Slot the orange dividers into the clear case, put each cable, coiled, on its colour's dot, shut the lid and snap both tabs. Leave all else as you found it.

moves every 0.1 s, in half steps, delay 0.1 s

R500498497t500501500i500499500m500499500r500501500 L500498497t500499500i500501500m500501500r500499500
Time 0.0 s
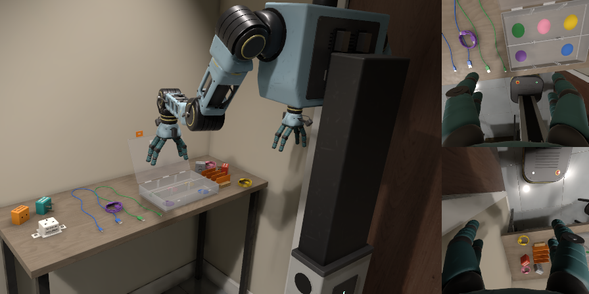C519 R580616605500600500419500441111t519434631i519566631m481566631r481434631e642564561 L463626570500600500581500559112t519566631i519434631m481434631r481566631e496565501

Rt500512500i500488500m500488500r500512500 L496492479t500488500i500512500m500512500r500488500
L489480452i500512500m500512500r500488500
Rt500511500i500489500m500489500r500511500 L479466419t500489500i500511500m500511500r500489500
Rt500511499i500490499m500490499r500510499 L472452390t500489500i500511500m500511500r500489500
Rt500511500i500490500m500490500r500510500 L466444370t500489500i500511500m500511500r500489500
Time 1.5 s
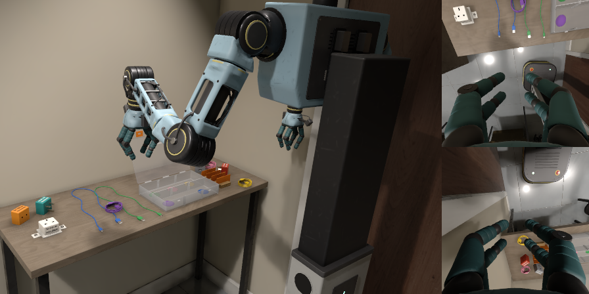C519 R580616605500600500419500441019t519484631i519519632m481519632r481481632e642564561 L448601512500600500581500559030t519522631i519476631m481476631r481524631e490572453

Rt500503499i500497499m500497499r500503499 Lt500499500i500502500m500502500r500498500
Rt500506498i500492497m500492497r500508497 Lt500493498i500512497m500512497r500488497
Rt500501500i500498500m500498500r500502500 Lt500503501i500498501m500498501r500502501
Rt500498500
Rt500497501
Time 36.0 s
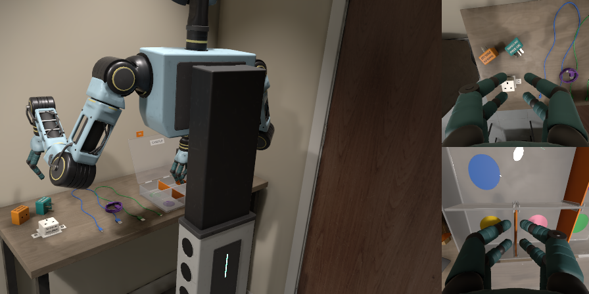C519 R474668617494600496430493429013t519486631i519515631m481514631r481486631e549604593 L369634537500600500578500563026t519521631i519479631m481479631r481521631e413605480

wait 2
R501470498
R502442501500502500500
R509432508500514500500
R518444519499528497500
R527468528498544496500
R533486534498552496500
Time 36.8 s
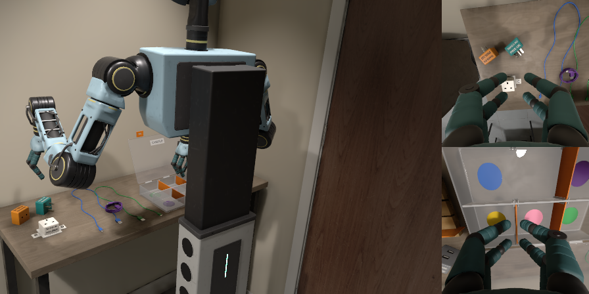C519 R475659619494600496425493434013t519486631i519515631m481514631r481486631e550603594 L369634537500600500578500563026t519521631i519479631m481479631r481521631e413605480

R537498539498558496500e505504482
R537502539499558494500
R537504539499560494500
R535504537501560496500
R537504539501560496500
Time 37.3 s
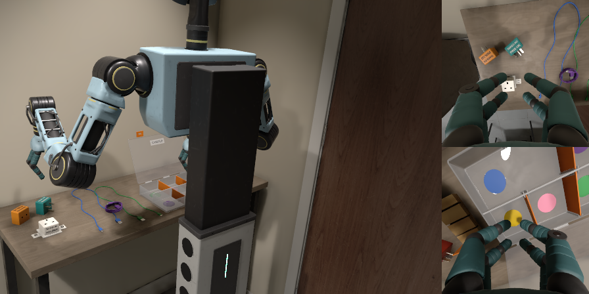C519 R483657627496600497404495473013t519486631i519515631m481514631r481486631e552604591 L369634537500600500578500563026t519521631i519479631m481479631r481521631e413605480

R537504539501558496500
R537504539501558496500
R537504539501558496500
R537504539502560497500
R535502537502560497500
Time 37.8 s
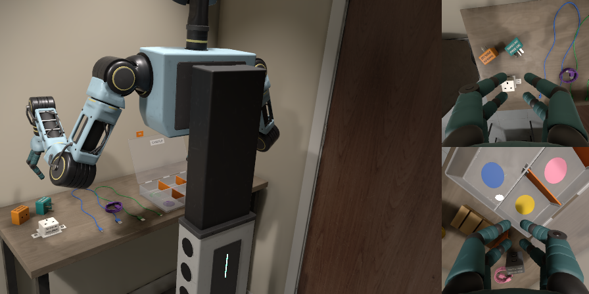C519 R490658636498600498401498515013t519486631i519515631m481514631r481486631e551605589 L369634537500600500578500563026t519521631i519479631m481479631r481521631e413605480

R535502537502558497500
R535502537501558498500
R535504537501558498500
R535504535501556498500
R530502531502548497500
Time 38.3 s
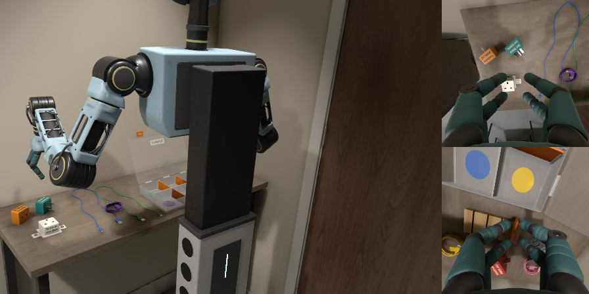C519 R498659644499600499416499555013t519486631i519515631m481514631r481486631e549606587 L369634537500600500578500563026t519521631i519479631m481479631r481521631e413605480

R525500524502538497500
R515500514
hold
hold
hold
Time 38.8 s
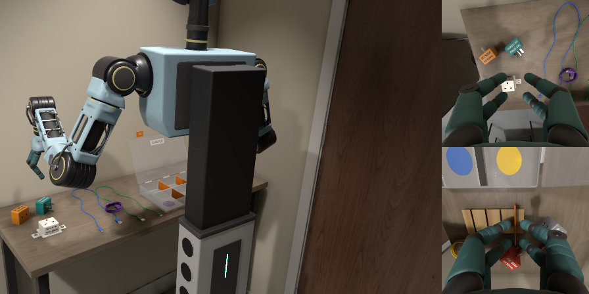C519 R501659648500600500430500571013t519486631i519515631m481514631r481486631e548606587 L369634537500600500578500563026t519521631i519479631m481479631r481521631e413605480

R501514498500502500500
R501530498500504500500
R501542498500506500500
R501540498t500504501i500496501m500495500r500504501
R499528497
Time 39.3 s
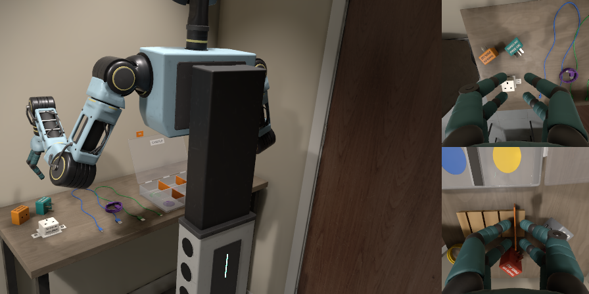C519 R501664648500600500431500573013t519486631i519515631m481514631r481486631e547606587 L369634537500600500578500563026t519521631i519479631m481479631r481521631e413605480

Rt500504500i500496500m500495500r500504500e493504493
Rt500506500i500494500m500495500r500506500
Rt500506500i500494500m500495500r500506500
Rt500505500m500495500
Rt500505498i500493497m500492497r500507497
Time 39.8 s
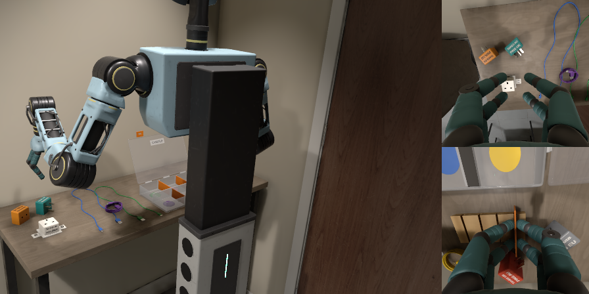C519 R501667648500600500432500573000t519493632i519508632m481509632r481493632e546607586 L369634537500600500578500563026t519521631i519479631m481479631r481521631e413605480

Rt500514492i500479488m500478487r500520488
Rt500522486i500468477m500466476r500532477
Rt500524484i500466474m500464472r500534474
hold
hold
R501494498
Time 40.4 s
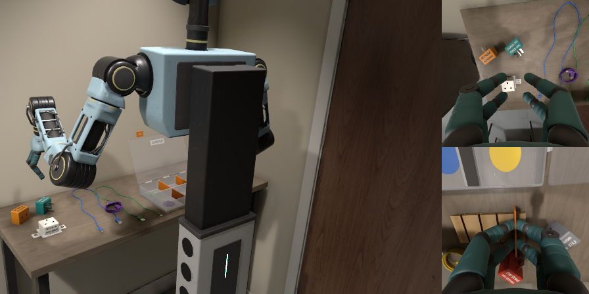C519 R501667648500600500432500573000t519494630i519506631m481507631r481495631e546607586 L369634537500600500578500563026t519521631i519479631m481479631r481521631e413605480

R501470498
R501440498
R500420493500494500500
R497416483500486500500
R493440467500470500500
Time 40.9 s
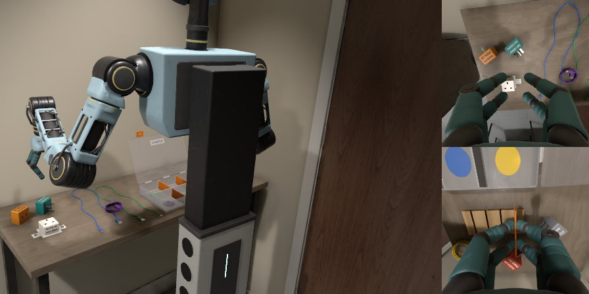C519 R501656647500600500429500571000t519495630i519506631m481506631r481495631e548606587 L369634537500600500578500563026t519521631i519479631m481479631r481521631e413605480

R490466453500456500500
R488488445500446500500
R486498441497444501500
R486500441498442499500
R486500441498442499500
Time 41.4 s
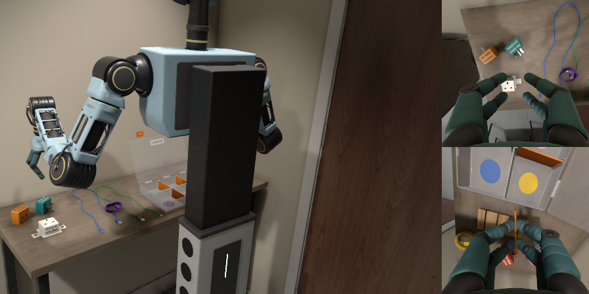C519 R499652638500600501411500546000t519495630i519506631m481506631r481495631e553605585 L369634537500600500578500563026t519521631i519479631m481479631r481521631e413605480

R487500439500442500500
R487500439499442502500
R487500439499442502500
R487500439497442501500
R486498441498442499500
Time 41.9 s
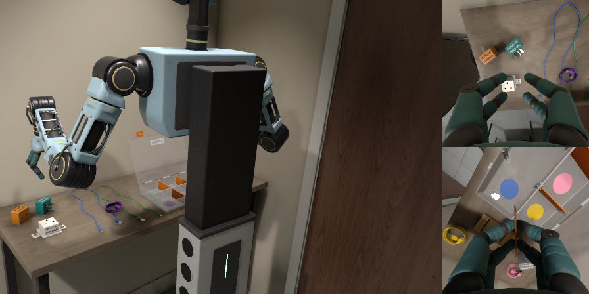C519 R495652624500600501400500501000t519495630i519506631m481506631r481495631e561602584 L369634537500600500578500563026t519521631i519479631m481479631r481521631e413605480

R486498441498444499500
R486498441500442500500e515492503
R487500439499442502500
R487500439499442502500
R486500441500444500500
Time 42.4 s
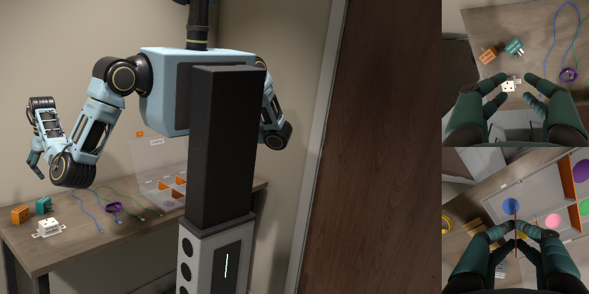C519 R492652612500600500409500460000t519495630i519506631m481506631r481495631e564600585 L369634537500600500578500563026t519521631i519479631m481479631r481521631e413605480

R487498444500446500500
R489502447500448500500
R491514458497460501500
R495528471498472499500
R498526484
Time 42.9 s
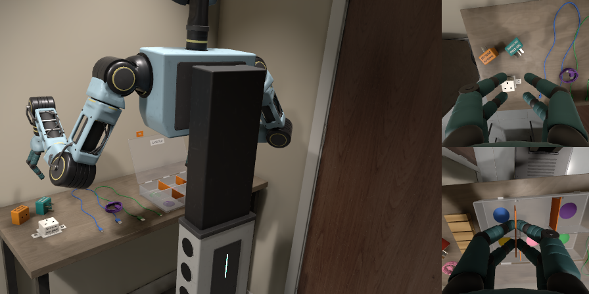C519 R490654602500600500427500432000t519495630i519506631m481506631r481495631e565599588 L369634537500600500578500563026t519521631i519479631m481479631r481521631e413605480

R500516493500494500500
Rt500522486m500465472
hold
hold
R504504498498500503500
R506508499497500505500
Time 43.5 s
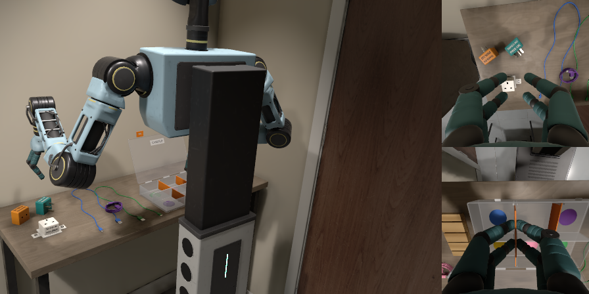C519 R490656601500600500429500430000t519494630i519506631m481506631r481495631e565599587 L369634537500600500578500563026t519521631i519479631m481479631r481521631e413605480

R506516499497500505500
R503522499
R501532498
R501540498
R501546498
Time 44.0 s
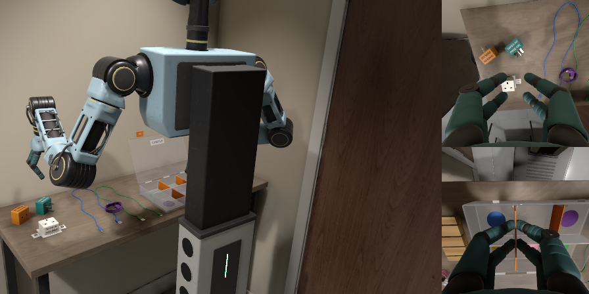C519 R490661601498600498429497430000t519494630i519506631m481506631r481495631e566598587 L369634537500600500578500563026t519521631i519479631m481479631r481521631e413605480

R501546498t500517490i500474483m500472481r500527482
R501534498t500506497i500490495m500489495r500510495
Rt500499500i500501500m500501500r500499500
Rt500497500i500503500m500503500r500497500
Rt500495500i500505500m500505500r500495500
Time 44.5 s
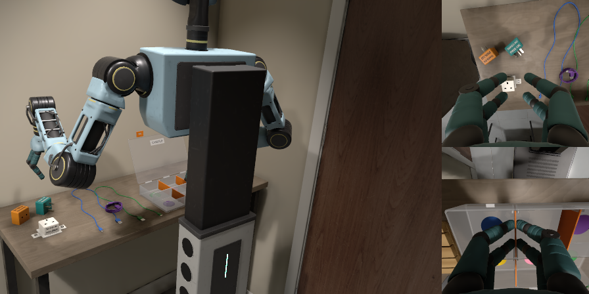C519 R490668601498600499429497430000t519493631i519508631m481508631r481493631e565599586 L369634537500600500578500563026t519521631i519479631m481479631r481521631e413605480

Rt500493500i500507500m500507500r500493500
hold
Rt500497500i500503500m500503500
hold
hold
